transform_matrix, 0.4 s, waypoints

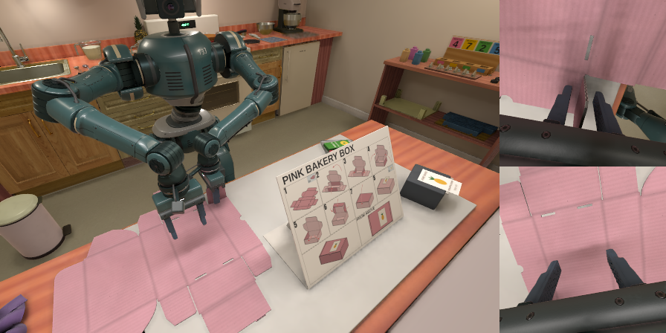R 579 -231 915, 14 2 -99, -1 -100 -2, 70. L 440 -97 837, 0 0 -100, -100 3 0, 34. Base. Camera 1007 -310 1426, -66 42 -61, 55 84 -1
right matrix: 0.990 -0.008 0.144 0.579 -0.010 -1.000 0.018 -0.231 0.144 -0.020 -0.989 0.915; gripper: 0.070
left matrix: -0.030 -1.000 0.004 0.440 -1.000 0.030 -0.002 -0.097 0.002 -0.004 -1.000 0.837; gripper: 0.034
base: 0.000 0.000 0.000

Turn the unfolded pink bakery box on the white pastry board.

right matrix: 0.990 -0.007 0.143 0.579 -0.010 -1.000 0.018 -0.231 0.143 -0.019 -0.990 0.914
left matrix: -0.033 -0.999 0.008 0.440 -0.999 0.033 0.000 -0.098 0.000 -0.008 -1.000 0.837; gripper: 0.029
